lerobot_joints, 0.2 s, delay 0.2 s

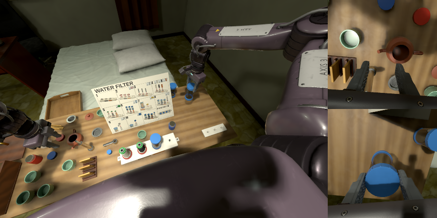R joints 113 48 -129 87 -69 15 -153, 529 -330 980, 0 -1 -100, 98 19 0, 53. L joints 109 70 -128 96 -70 4 25, 447 421 931, 0 0 -100, 100 0 0, 44. Torso joints 786. Base. Camera 123 -21 1483, 51 -17 -84, -31 -95 0
{"right_j1.pos": 112.6, "right_j2.pos": 47.7, "right_j3.pos": -129.0, "right_j4.pos": 87.5, "right_j5.pos": -68.9, "right_j6.pos": 15.4, "right_j7.pos": -153.5, "right_grip.pos": 48, "left_j1.pos": 109.1, "left_j2.pos": 69.9, "left_j3.pos": -127.8, "left_j4.pos": 95.9, "left_j5.pos": -69.7, "left_j6.pos": 4.4, "left_j7.pos": 24.7, "left_grip.pos": 40, "t1.pos": 785.7, "forward.pos": 0.0, "left.pos": 0.0, "turn_left.pos": 0.0}

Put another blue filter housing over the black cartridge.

{"right_j1.pos": 116.2, "right_j2.pos": 46.5, "right_j3.pos": -124.4, "right_j4.pos": 104.6, "right_j5.pos": -71.4, "right_j6.pos": 13.4, "right_j7.pos": -152.7, "right_grip.pos": 44, "left_j1.pos": 109.1, "left_j2.pos": 69.9, "left_j3.pos": -127.8, "left_j4.pos": 95.8, "left_j5.pos": -69.7, "left_j6.pos": 4.4, "left_j7.pos": 24.6, "left_grip.pos": 40, "t1.pos": 785.8, "forward.pos": -0.1, "left.pos": 0.0, "turn_left.pos": 0.0}
